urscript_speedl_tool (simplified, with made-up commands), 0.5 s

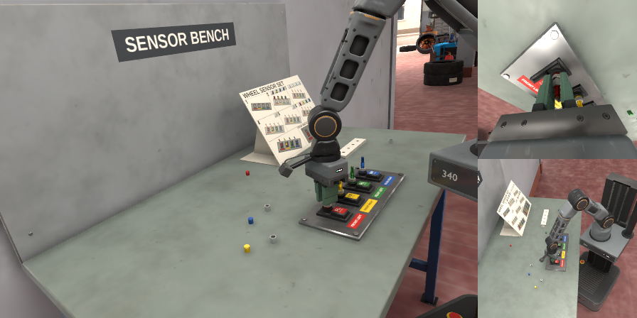R 167 379 692, 0 100 0, -40 0 92, 13. Base. Camera 435, -4 34 94, 99 13 0

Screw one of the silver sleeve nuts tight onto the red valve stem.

speedl(in_tool([-0.001, 0.001, 0.001, 0.00, 0.00, 2.01]), a=5)
rq_move(255)
set_base([0.000, 0.000, 0.000])
